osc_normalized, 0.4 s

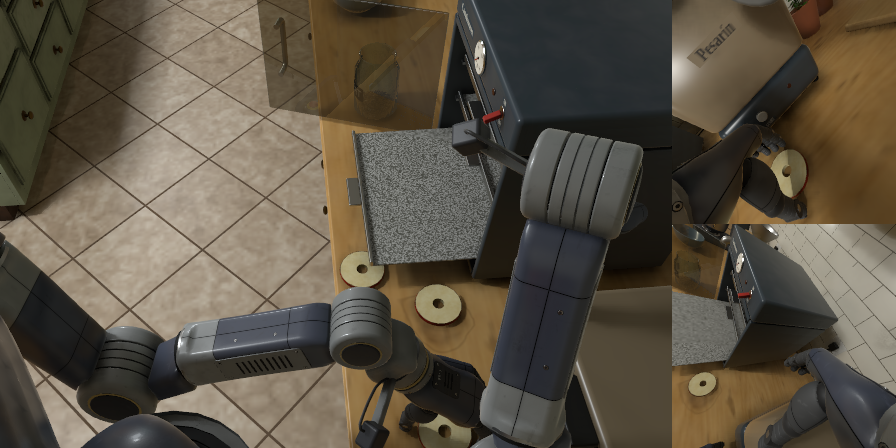R 526 -274 281, 0 0 -100, 100 0 0, 96, tips 15 -12 123, 21 106 124, 4 106 125, -13 107 122, -28 104 102. L 391 -264 14, 1 -1 -100, -50 87 -1, 83, tips 15 2 124, 21 -95 125, 4 -96 125, -12 -97 122, -28 -97 106. Camera 83 -352 807, 47 41 -78, 65 -76 -1

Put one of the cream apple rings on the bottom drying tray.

[0.000, 0.000, 0.000, 0.000, 0.000, 0.000, -1.00, 0.000, 0.000, 0.000, 0.000, 0.000, 0.000, 0.000, 0.000, 0.000, 0.000, 0.000, 0.000, 0.000, 0.000, 0.000, 0.000, 0.000, 0.000, 0.000, 0.000, 0.000, -0.23, -0.001, -0.078, -0.002, 0.000, 0.079, 0.000, 0.000, 0.072, 0.000, 0.000, 0.075, 0.000, 0.006, 0.069, 0.018]
